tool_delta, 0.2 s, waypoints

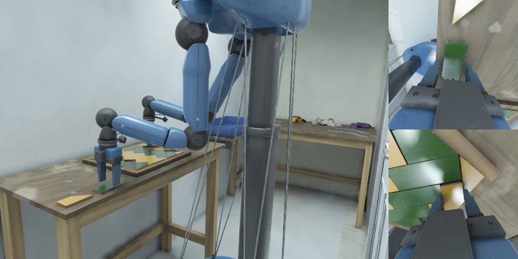R -240 356 1496, 0 100 0, -24 0 97, 49. L -300 366 957, 0 100 0, -85 0 52, 62. Base. Camera 388, 0 18 98, 100 -2 0

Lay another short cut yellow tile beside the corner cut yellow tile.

R500500504500500500490 L500500508 B500500500
